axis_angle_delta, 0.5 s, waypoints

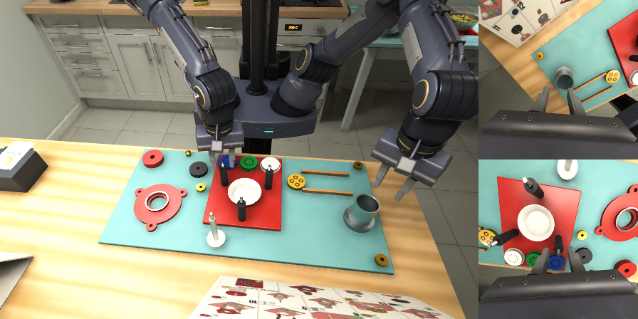R 452 -55 975, 0 0 -100, 24 -97 0, 36. L 547 317 1043, 0 0 -100, -61 -79 0, 36. Base. Camera 912 59 1495, -67 -10 -73, -12 99 -3

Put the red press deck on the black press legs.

right position: 3.5 -7.8 2.5; rotation: -0.01 -0.04 1.00 0.8; gripper: 7.6
left position: 0.0 0.0 0.0; rotation: 0.67 -0.73 0.13 0.1
base: 0.0 0.0 0.0
